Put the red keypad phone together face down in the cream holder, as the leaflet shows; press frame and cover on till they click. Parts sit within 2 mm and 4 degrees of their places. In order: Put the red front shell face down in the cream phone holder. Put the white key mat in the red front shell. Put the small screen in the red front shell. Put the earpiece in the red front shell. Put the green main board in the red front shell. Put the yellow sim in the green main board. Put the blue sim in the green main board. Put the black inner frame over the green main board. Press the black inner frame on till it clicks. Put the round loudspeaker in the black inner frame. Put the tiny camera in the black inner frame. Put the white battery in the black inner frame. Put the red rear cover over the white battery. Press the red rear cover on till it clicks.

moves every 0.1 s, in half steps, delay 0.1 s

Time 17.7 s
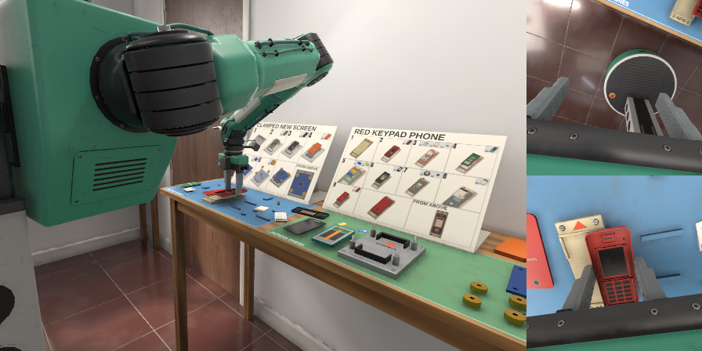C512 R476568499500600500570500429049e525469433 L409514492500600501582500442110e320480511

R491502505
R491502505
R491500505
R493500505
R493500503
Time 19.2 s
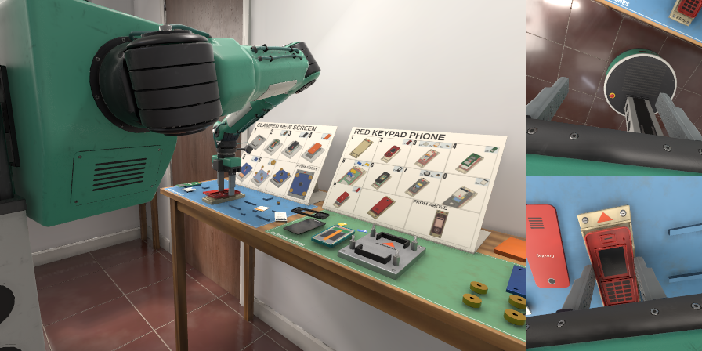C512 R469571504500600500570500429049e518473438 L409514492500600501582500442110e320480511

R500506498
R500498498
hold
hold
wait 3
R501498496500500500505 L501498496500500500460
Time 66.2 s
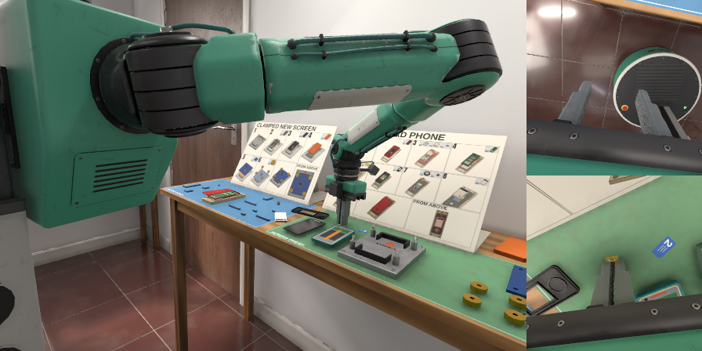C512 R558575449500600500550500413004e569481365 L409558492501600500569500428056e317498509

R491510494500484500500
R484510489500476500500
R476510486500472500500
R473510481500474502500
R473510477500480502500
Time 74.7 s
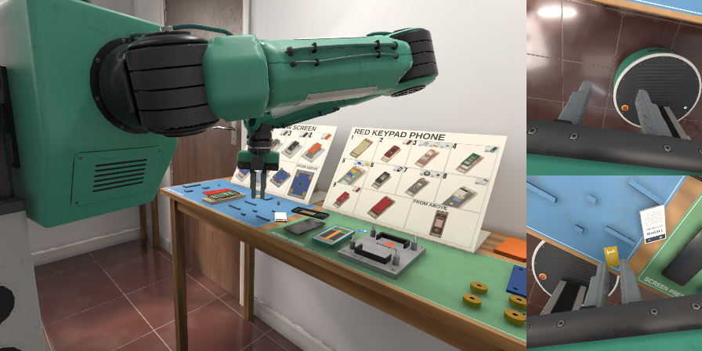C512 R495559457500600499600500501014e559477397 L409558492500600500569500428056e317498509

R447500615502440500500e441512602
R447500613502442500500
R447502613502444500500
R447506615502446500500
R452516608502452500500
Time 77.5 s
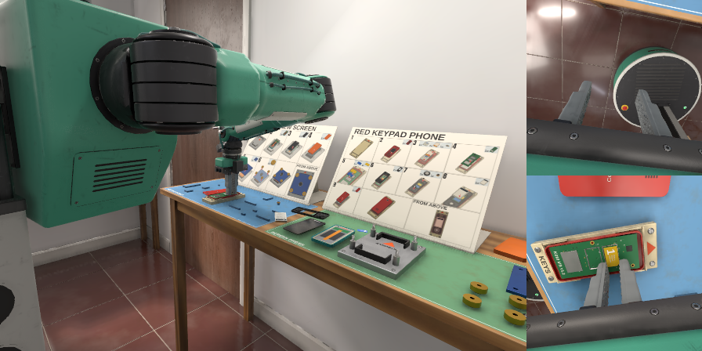C512 R474571504500600500571500571014e529491433 L409558492501600500569500428056e317498509

hold
R500498498
hold
hold
R500498498500500500513
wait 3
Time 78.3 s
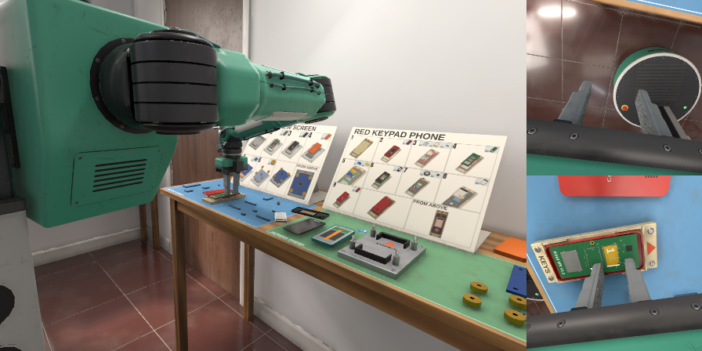C512 R474571504500600500571500571027e529491433 L409558492501600500569500428056e317498509

R501486496 L491498505
R503466494500502500500 L473498516
R523450481500516500500 L462498522
R555446458500538500500 L462498522
R585454439500556500500 L475498516
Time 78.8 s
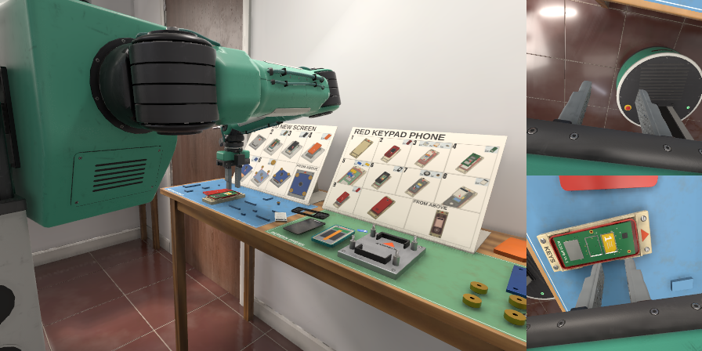C512 R477564501500600500576500565027e532488431 L403558496501600500569499428056e311497506

R597474428500566500500
R599490427500572500500
R597498428498576500500
R594498432498578500500e555488422 L498498498
R592498434500580500500e549488421
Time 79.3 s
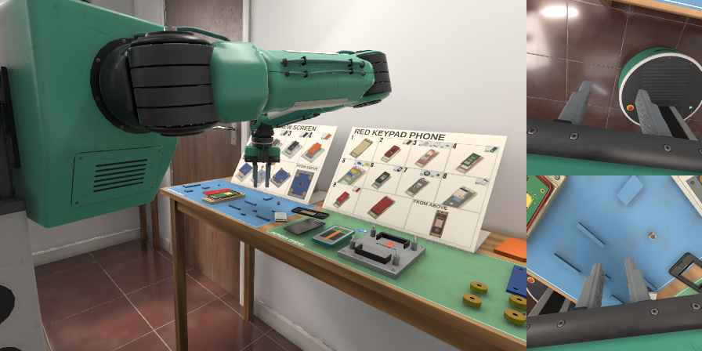C512 R502559483500600500600500506027e551482410 L401558498500600500569500428056e308497503

R590498433500580500500e546488416
R587498435500578500500
R585498437498578500500
R587500437498580500500
R587500435500580500500
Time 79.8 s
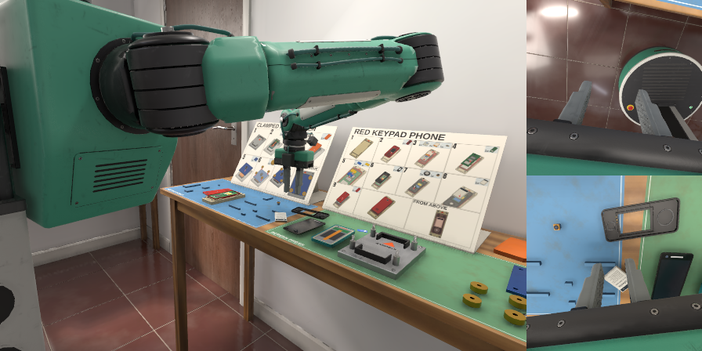C512 R526559467500600500578500437027e563479388 L401558498500600500569500428056e307497503

R587498435500578500500
R590498433500578500500e517498418
R594500432498578500500
R596504430498578500500
R597516428500574498500
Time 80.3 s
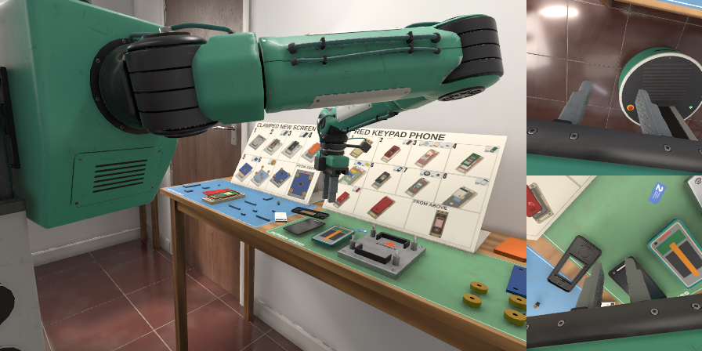C512 R551559449500600500515500401027e569479364 L401558498500600500569500428056e307497503

R585536437500566498500
R565558450500554500500
R539562470498540500500e502520490
R516548486498522500500e501512506
R503526496500508498500e501506508
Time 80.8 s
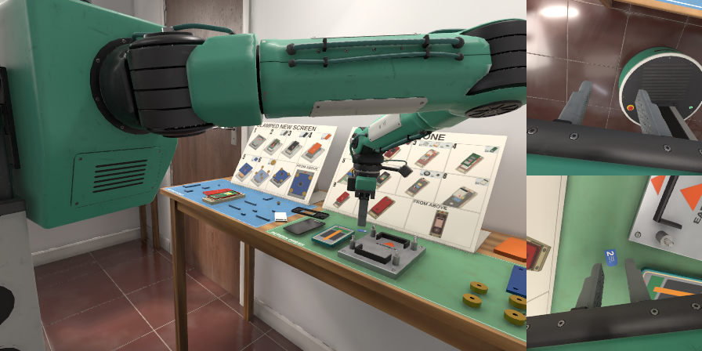C512 R568571437500600500465500406027e571485349 L401557498500600500569500428056e307497503

R498510498
hold
R500498500500500500500
hold
hold
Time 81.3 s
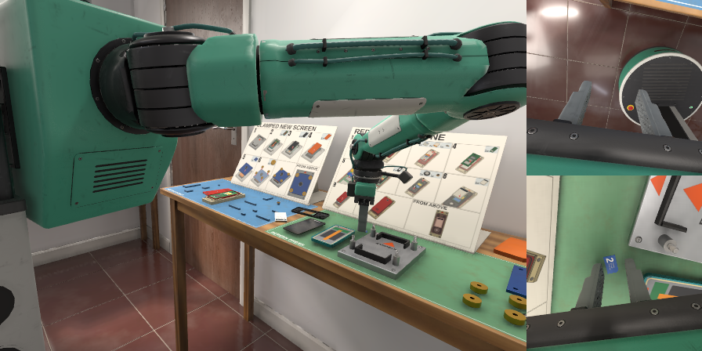C512 R568574437500600500463500407027e571486350 L401558498500600500569500428056e307497503

hold
hold
R496496499
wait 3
R498500500500500500480
hold
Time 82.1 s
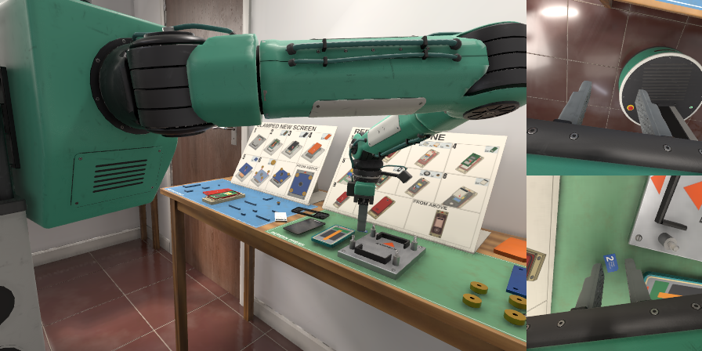C512 R568574437500600500463500407023e571486350 L401558498500600500569500428056e307497503

hold
hold
R502498498500498500500
R504502501500496500500
R504504503502494500500
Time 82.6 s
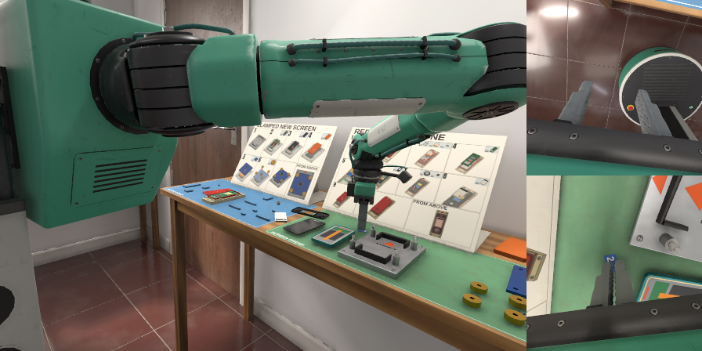C512 R568574437500600500464500407004e571486350 L401558498500600500569500428056e307497503

R502506502
R500506500
R498506498
R498506498
R498498498
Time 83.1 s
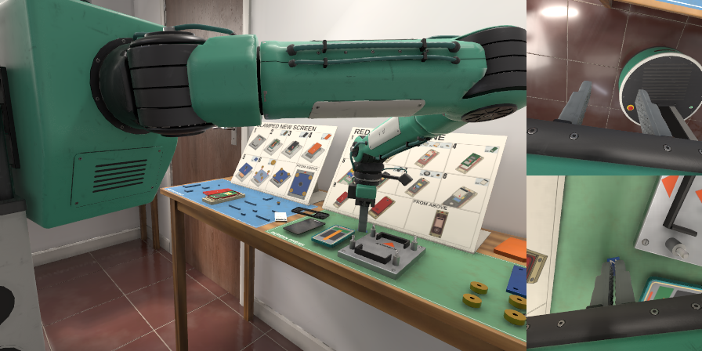C512 R569575438500600500466500406004e571487351 L401558498500600500569500428056e307497503

hold
hold
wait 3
R500500498
R500504498
R498508500500496500500
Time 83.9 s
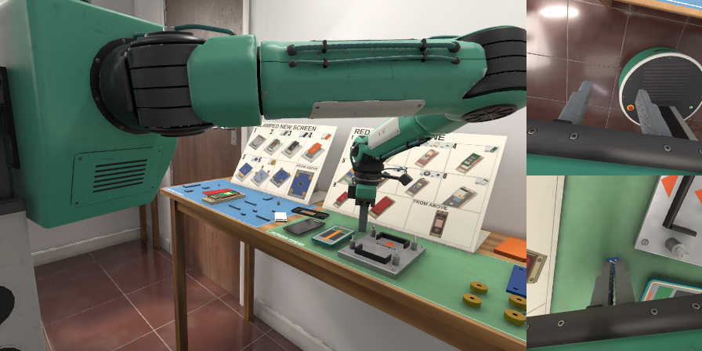C512 R569575438500600500466500406004e571487351 L401558498500600500569500428056e307497503

R493510503498486500500
R489510506498474500500
R484510510500466500500
R482510511500464502500
R477510515500462502500
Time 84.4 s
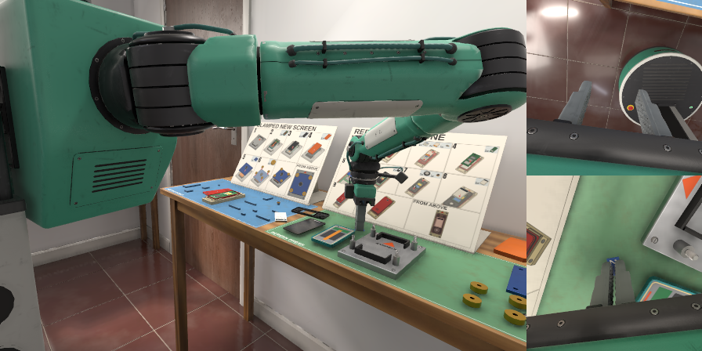C512 R567575440501600500485500401005e571487353 L401558498500600500569500428056e308497503

R475510516500462500500
R473510516500462500500
R473510516500462502500
R473510514500462502500
R474508512500464500500
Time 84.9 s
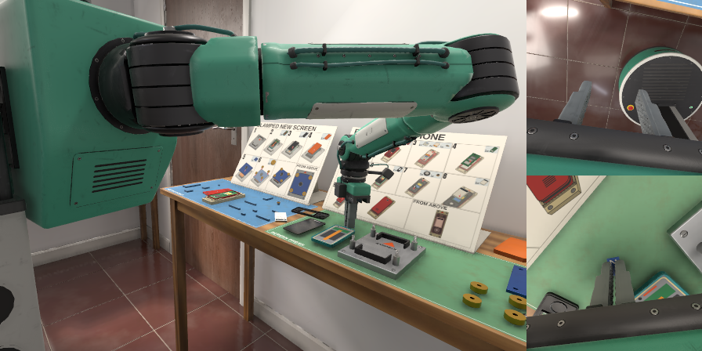C512 R561575444500600500520500402004e571487357 L401558498500600500569500428056e308497503

R474508508502464500500
R475508506502462502500
R477508502500462502500
R478510498500462500500
R479510495500464500500
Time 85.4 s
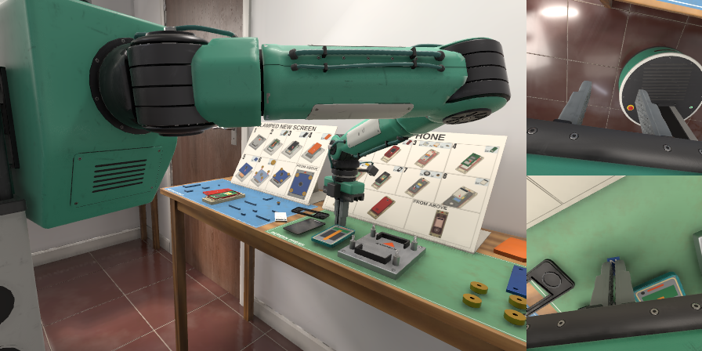C512 R556575446500600500551500414004e571488360 L401558498500600500569500428056e307497503

R477510490500468502500
R478510486500474502500
R479510482500482500500
R474510473500490500500
R467510466
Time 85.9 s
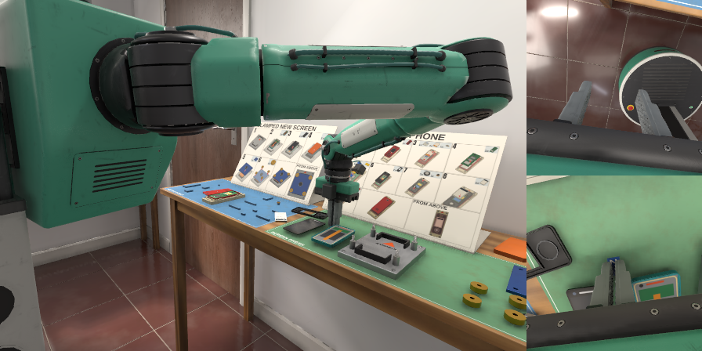C512 R551575444501600501569500428004e571488360 L401558498500600500569500428056e307497503

R466510462
R466510462
R466510462498500502500
R464510462
R464510462
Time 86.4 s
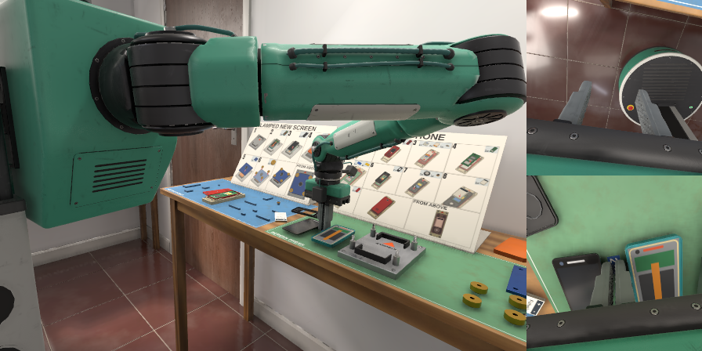C512 R542575436501600500570500429004e571488354 L401558498500600500569500428056e307497503

R466510462
R466510462
R466510462
R466510462
R466510462
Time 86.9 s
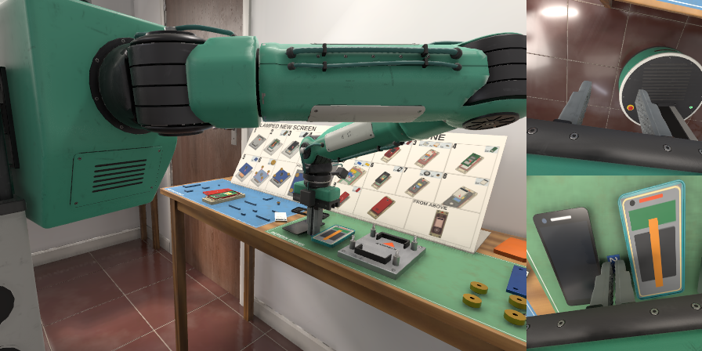C512 R534575428501600500570500429004e571489349 L401558498500600500569500428056e307497503

R464510462
R466510462
R467510464
R471510469
R478510474
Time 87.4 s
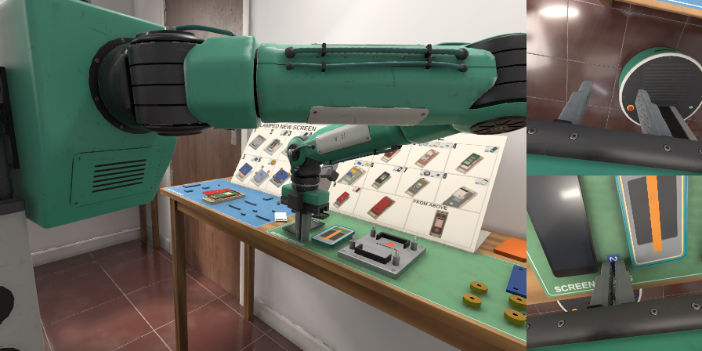C512 R525575419501600500570500429004e571490344 L401558498500600500569500428056e307497503

R483510479
hold
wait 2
R497508493
hold
R497506493
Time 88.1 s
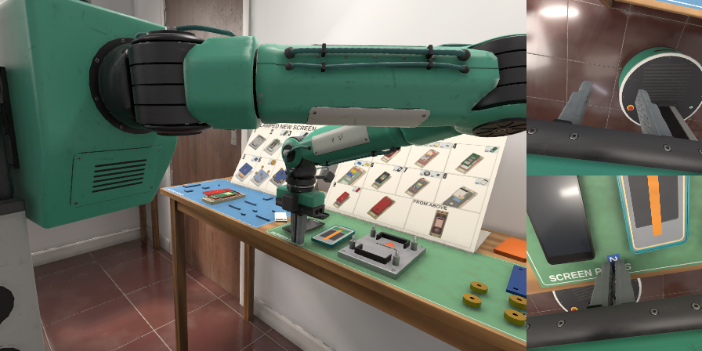C512 R523576417501600500570500429004e571491343 L401558498500600500569500428056e307497503

R495506491
R492506489
R488506486
R486506484
R484506483
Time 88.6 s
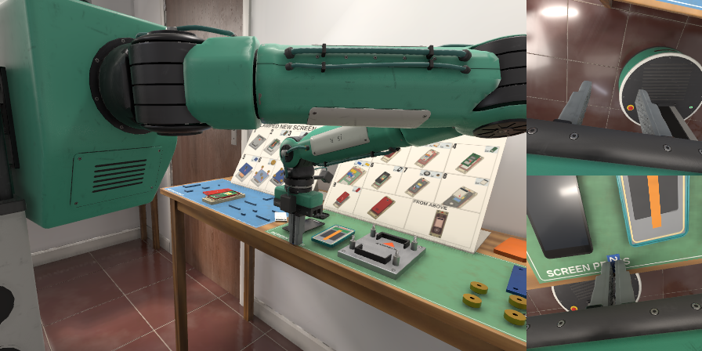C512 R521576415501600500570500429004e571491342 L401558498500600500569500428056e307497503

R486506484
R490506488
R493504491
R495504493
hold
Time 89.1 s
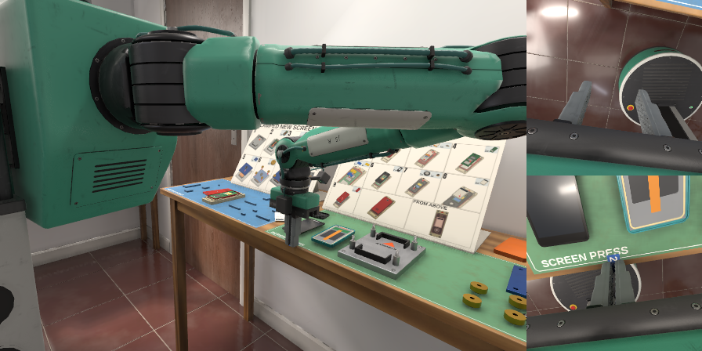C512 R519576413501600500570500429004e571492341 L401558498500600500569500428056e307497503

hold
R498494498
R497484495
R493484491
R490492486
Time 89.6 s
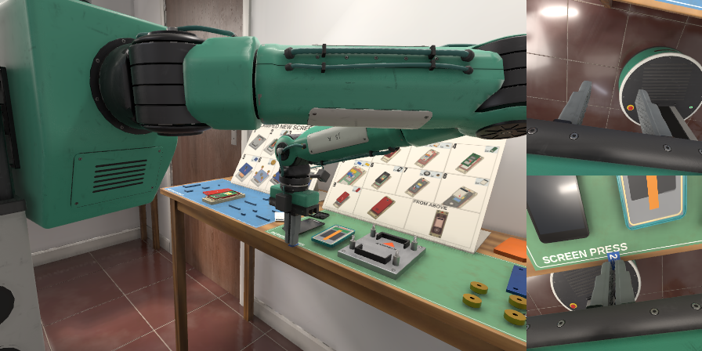C512 R519574412500600500570500429004e570491341 L401558498500600500569500428056e307497503

R492498489
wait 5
R500500498
hold
hold
R498500498
hold
R498500498500500500520
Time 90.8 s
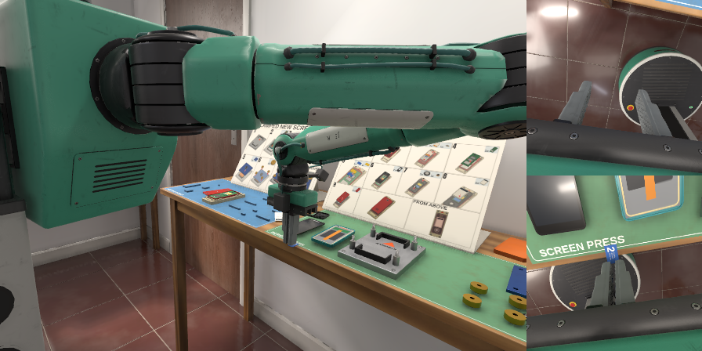C512 R517574411500600500570500429004e570491340 L401558498500600500569500428056e307497503

hold
hold
R500498500
hold
R500504498
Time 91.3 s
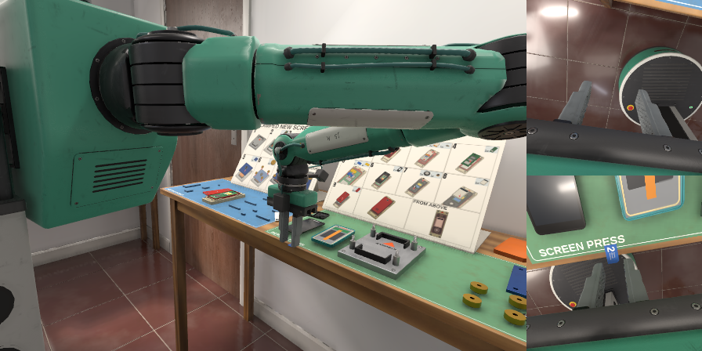C512 R517574411500600500570500429024e570492340 L401558498500600500569500428056e307497503

R498508498
R498508498
R500506498
R500506498
R498504498
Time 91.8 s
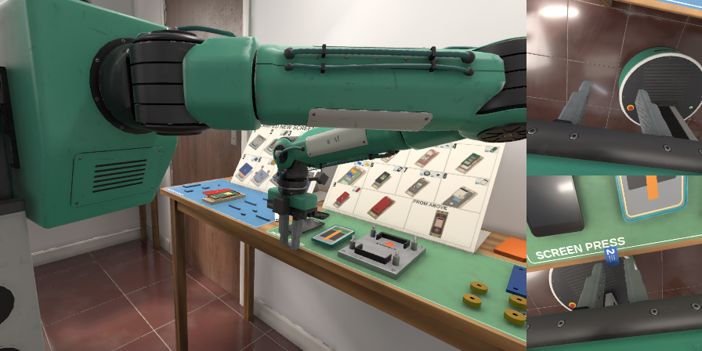C512 R518576411500600500570500429024e570492340 L401558498500600500569500428056e307497503

R498502500
hold
hold
R498500498500500500488
hold
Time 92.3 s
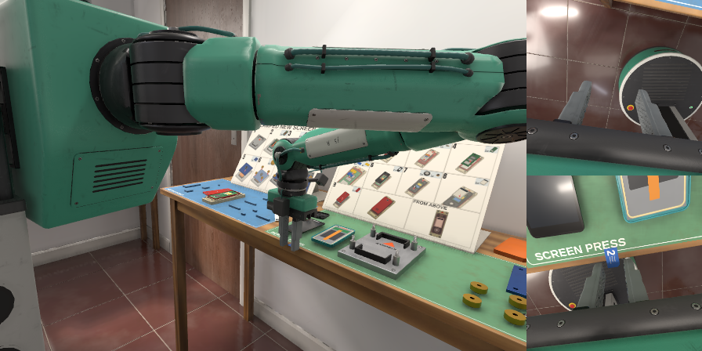C512 R517576411500600500570500429024e570493340 L401558498500600500569500428056e307497503

hold
R500498498500500500496
hold
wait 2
R498480500
R497458504502496500500
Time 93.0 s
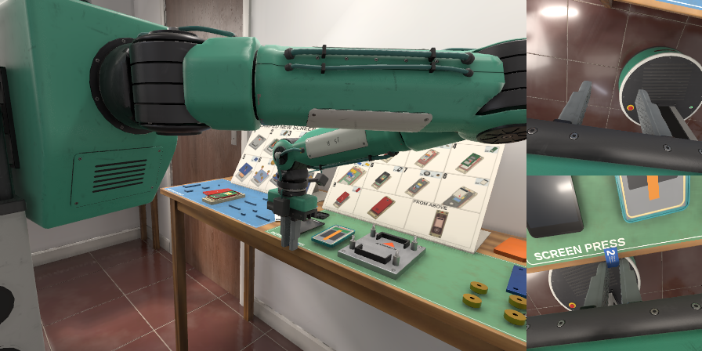C512 R517575411500600500570500429014e570492340 L401558498500600500569500428056e307497503

R486436526502484500500e502466527
R471422554500470500500
R456434582498458500500
R445462601500452500500
R440484610500448500500e481482653
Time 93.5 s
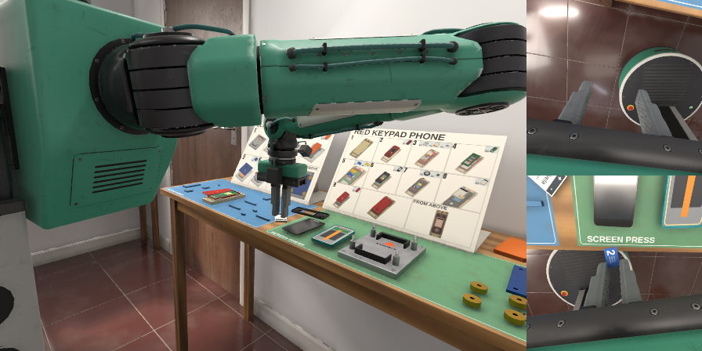C512 R510560424500600500585500448014e571485353 L401558498500600500569500428056e308497503

R438494609502444500500e470488647
R438498609502442500500e462494638
R440500610502440500500e455500626
R439500612502440502500e451504616
R441498612502440502500
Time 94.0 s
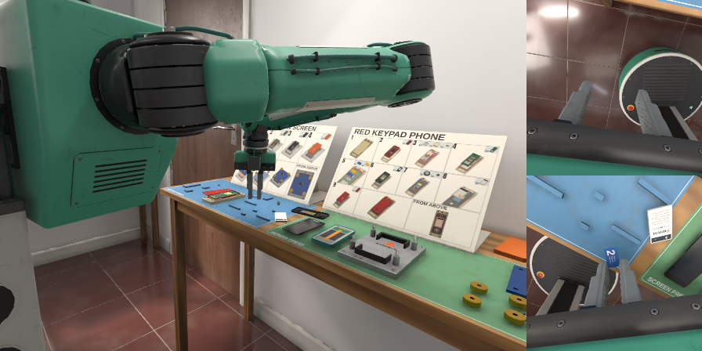C512 R494559454500600499600500499014e562481391 L401558498500600500569500428056e307497503

R442500610502440500500
R442500610502442500500
R442502610502444500500
R444506610504448501500
R450520599504456501500
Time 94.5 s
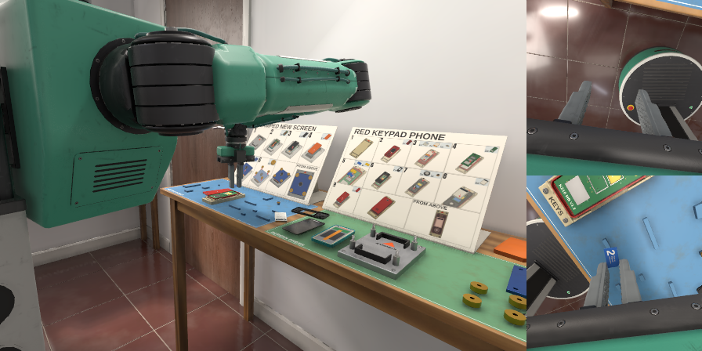C512 R478559484500600499587501550014e545484419 L401558498500600500569500428056e307497503

R458534586502464500500
R473540554502476500500
R490536523502486500500
R503524505
hold
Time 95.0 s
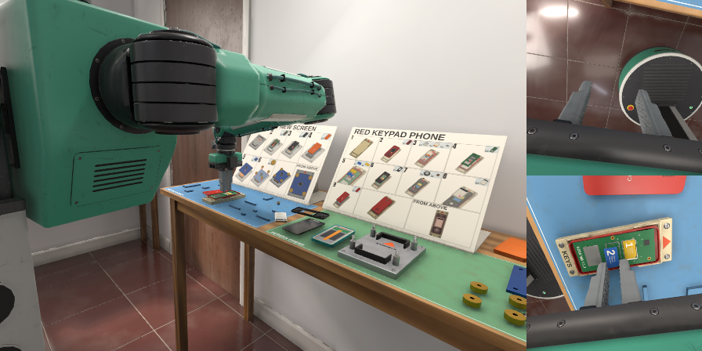C512 R469568500500600499572501570014e530492432 L401558498500600500569500428056e308497503

hold
hold
hold
hold
R503498496
hold
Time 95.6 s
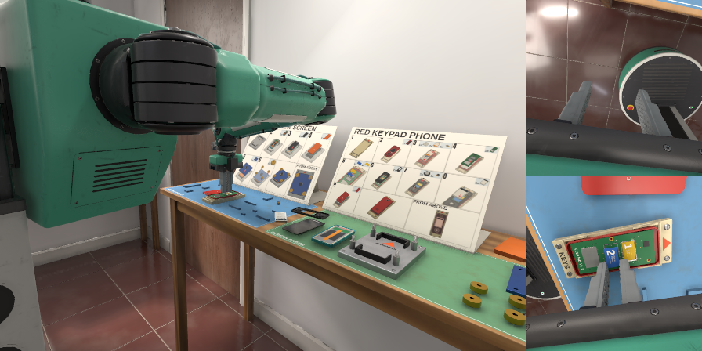C512 R470568500500600500572501570014e530493433 L401558498500600500569500428056e307497503

R501498496
hold
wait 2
R500500498
R500504498
R500506498502498500500
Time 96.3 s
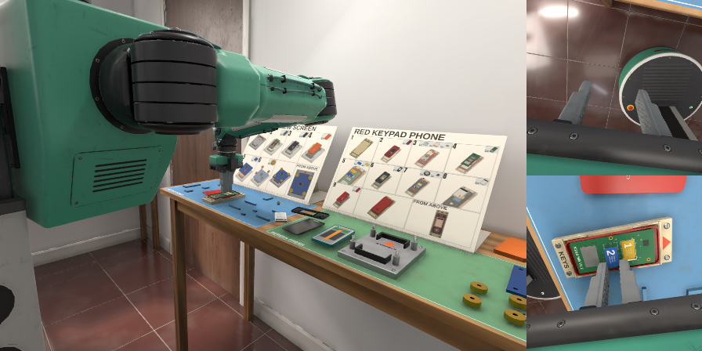C512 R470569500500600500572501570014e530493432 L401558498500600500569500428056e308497503

R500508498
R501508496
R501510496
hold
R500498498
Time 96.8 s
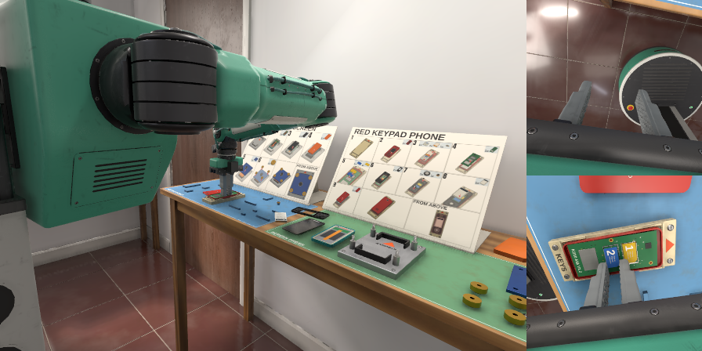C512 R470571500500600500571500570014e530494432 L401558498500600500569500428056e308497503

hold
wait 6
R500496498
hold
hold
R500500498
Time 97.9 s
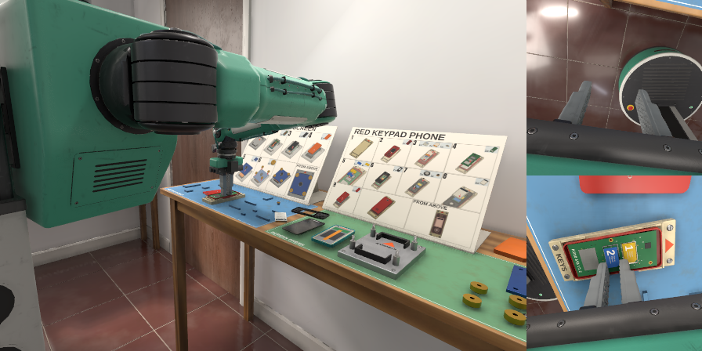C512 R470571500500600500571500570014e530494432 L401558498500600500569500428056e308497503

R500502498
R500504498
R500498498
hold
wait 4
R500498498500500500540
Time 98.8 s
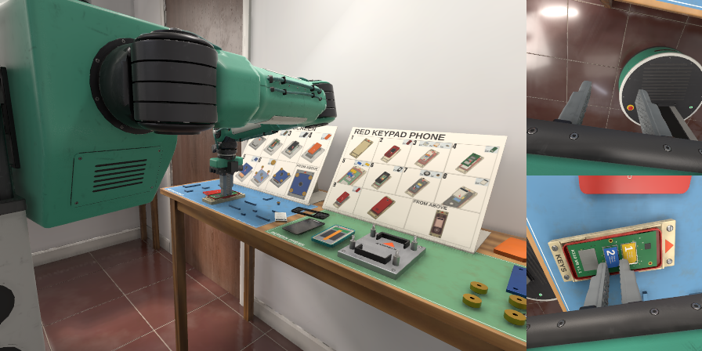C512 R470571500500600500571500570014e530494432 L401558498500600500569500428056e308497503

R500498498500500500540
R500498498500500500535
hold
R503496496
R507480495
